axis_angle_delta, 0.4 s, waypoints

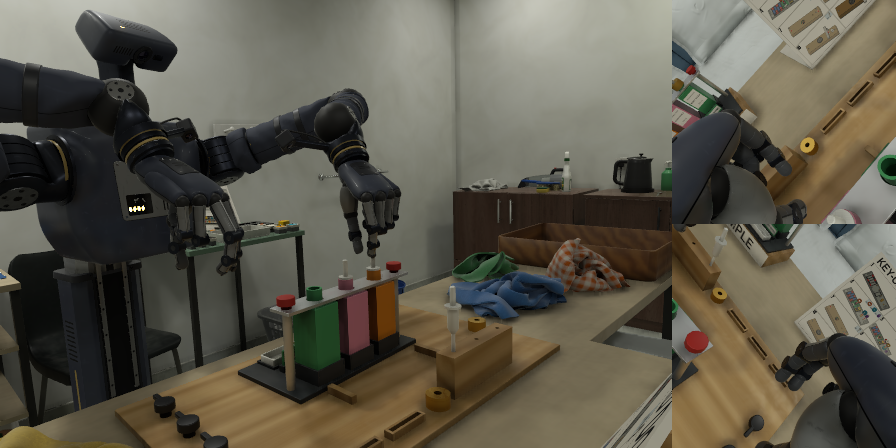R 504 -173 1028, 0 0 -100, 98 19 0, 55, tips 15 12 124, 24 82 125, 6 82 125, -10 40 66, -21 39 60. L 591 62 1009, 2 -2 -100, -90 43 -2, 13, tips 15 -27 124, 15 -66 126, 7 -44 67, -10 -41 61, -22 -40 55. Base. Camera 1003 -551 1153, -60 79 -14, 80 60 -5

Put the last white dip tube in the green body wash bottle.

right position: 0.1 0.0 -0.1; rotation: 0.46 0.89 0.03 0.1
left position: 12.3 0.2 -1.0; rotation: 0.10 0.06 -0.99 12.6; gripper: 1.4; thumb: 0.0 0.0 0.0; index: 0.0 -0.1 0.0; middle: 0.0 0.0 0.4; ring: 0.0 0.1 0.4; little: 0.1 0.1 0.5
